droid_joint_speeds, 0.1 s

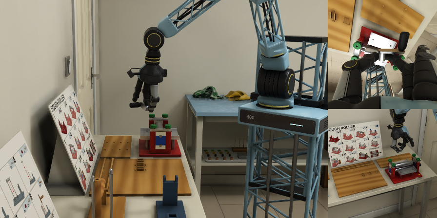R joints -4 24 -48 114 13 48 71, 506 -356 1055, -6 -12 -99, -51 -85 13, 15, tips 0 -21 175, 30 102 174, 0 17 177, -30 95 176. Torso joints 497. Base. Camera 1805 712 1404, -78 -59 -21, -61 79 2

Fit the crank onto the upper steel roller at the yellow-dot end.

[-0.08, 0.14, -0.33, -0.06, 0.14, 0.25, 0.91, 1.00, 0.000, 0.000, 0.000, 0.000, 0.000, 0.000, 0.000, 0.000, 0.000, 0.000, 0.000, 0.000, 0.001, 0.000, 0.000, 0.00]
